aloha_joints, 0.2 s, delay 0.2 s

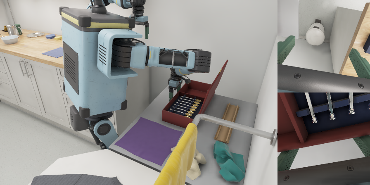R joints 90 29 -111 98 77 -66 -43, 418 -127 50, 1 0 -100, -89 -45 -1, 109. L joints 133 41 -101 122 -63 87 -78, 331 154 387, 0 0 -100, -41 91 0, 110. Torso joints 510. Base. Camera -370 -987 750, 45 74 -50, 85 -53 -2
[2.313, 0.716, -1.757, 2.127, -1.097, 1.520, -1.361, 1.00, 1.564, 0.497, -1.944, 1.707, 1.337, -1.144, -0.753, 0.99, 0.510, 0.000, 0.000, 0.000]

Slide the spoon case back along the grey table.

[2.313, 0.713, -1.757, 2.125, -1.097, 1.520, -1.360, 1.00, 1.566, 0.540, -1.941, 1.685, 1.353, -1.138, -0.821, 0.99, 0.510, 0.000, 0.000, 0.000]
